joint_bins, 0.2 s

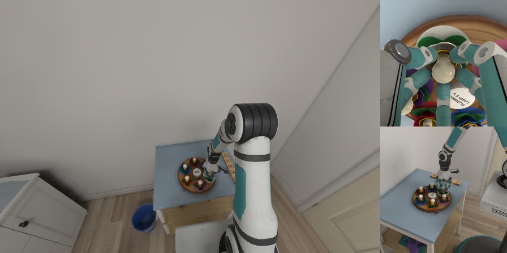R joints 3 29 126 0 25 -84, 475 -21 75, 0 0 -100, 16 99 0, 34, tips 0 -25 147, 24 -7 147, 14 20 146, -15 20 147, -24 -8 146. Torso joints 676. Base. Camera 27 176 873, 77 -10 -63, -13 -99 0

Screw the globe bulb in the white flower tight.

128 129 127 128 128 69 55 128 128 128 128 128 128 128 128 128 128 128 128 128 128 128 128 128 128 128
